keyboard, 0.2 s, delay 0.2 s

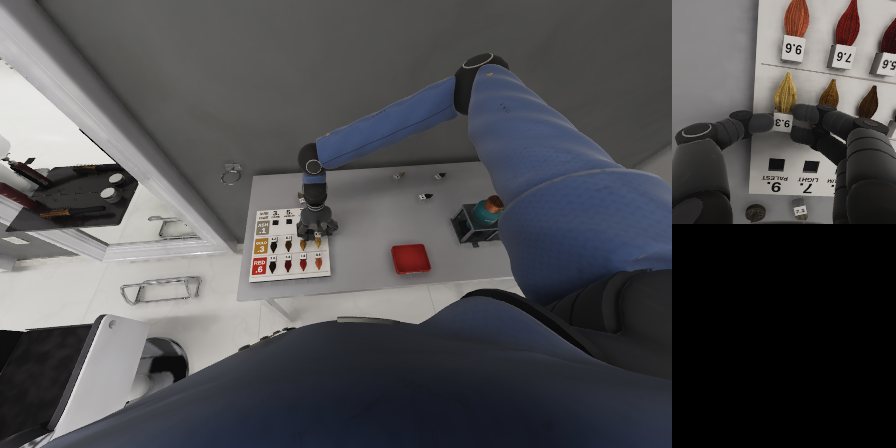R -77 810 430, -4 99 -11, -99 -6 -15, 19, tips 0 -23 158, 15 19 160, -15 18 160. Base. Head -9 59. Camera 1661, 0 86 51, 100 0 0

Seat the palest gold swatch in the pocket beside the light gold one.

> a1 f2 s1 k1 l1 x15
